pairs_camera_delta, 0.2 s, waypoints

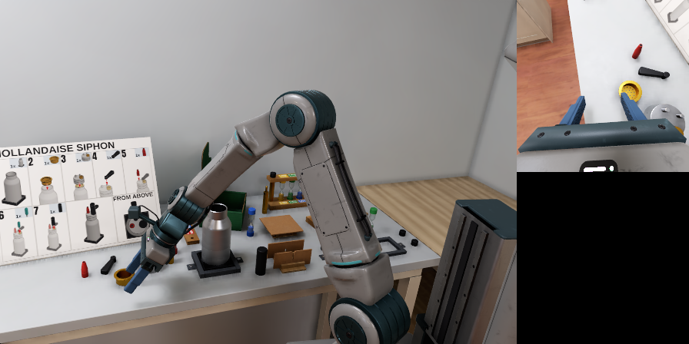R -296 246 1024, -62 77 18, -21 -38 90, 66. Base. Camera 689, 7 -92 -38

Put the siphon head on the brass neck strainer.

position x=+0 y=-25 z=+13 rotation rx=+0.2 ry=-2.3 rz=-0.9 | base forward=+0 left=+0 turn_left=+0.0
